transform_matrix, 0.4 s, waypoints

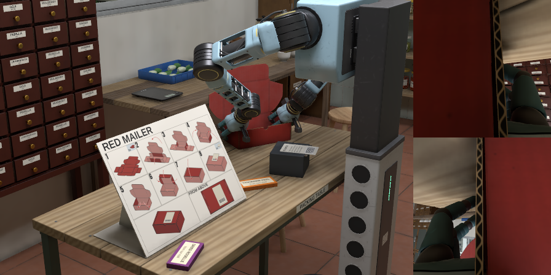R 365 -233 34, 66 -31 -68, 43 90 0, 5, tips 18 -11 129, 19 10 128, -19 9 128, -19 -12 129. L 468 -46 34, 65 -34 -68, 46 89 0, 6, tips 18 12 128, 19 -10 126, -19 -9 128, -19 12 128. Base. Camera -692 1663 739, 56 -76 -33, -81 -59 -1
right matrix: -0.616 0.433 0.658 0.365 0.299 0.901 -0.314 -0.233 -0.729 0.004 -0.685 0.034; gripper: 0.005; thumb: 0.018 -0.011 0.129; index: 0.019 0.010 0.128; middle: -0.019 0.009 0.128; ring: -0.019 -0.012 0.129
left matrix: -0.601 0.460 0.654 0.468 0.314 0.888 -0.336 -0.046 -0.735 0.004 -0.678 0.034; gripper: 0.006; thumb: 0.018 0.012 0.128; index: 0.019 -0.010 0.126; middle: -0.019 -0.009 0.128; ring: -0.019 0.012 0.128
base: 0.000 0.000 0.000

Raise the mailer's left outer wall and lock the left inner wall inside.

right matrix: -0.620 0.317 0.718 0.355 0.209 0.949 -0.238 -0.214 -0.757 0.003 -0.654 0.033; gripper: 0.000; thumb: 0.018 -0.006 0.127; index: 0.019 0.005 0.125; middle: -0.019 -0.001 0.123; ring: -0.019 0.000 0.123
left matrix: -0.611 0.347 0.712 0.437 0.230 0.938 -0.260 -0.013 -0.758 0.006 -0.653 0.033; gripper: 0.000; thumb: 0.019 0.008 0.127; index: 0.019 -0.005 0.125; middle: -0.019 0.001 0.123; ring: -0.019 0.001 0.124
